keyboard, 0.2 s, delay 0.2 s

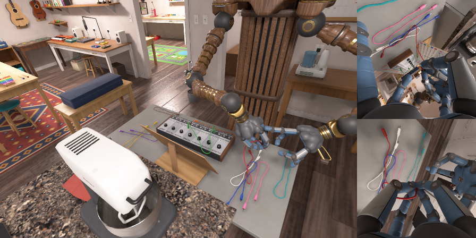R 342 655 638, 56 82 -11, 43 -41 -81, 5, tips 0 -12 178, 13 0 178, 0 12 178, -12 0 178. L 414 674 623, -80 57 15, -19 0 -98, 41, tips 0 30 166, 142 0 161, 0 -31 166, -139 0 163. Base. Camera 879, -5 59 80, 100 9 0

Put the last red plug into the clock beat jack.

R> a17 f1 w11 x5 L> a1 f5 w9 i3 q3 l3 z2 thumb 0 0 -1 ring 2 0 2
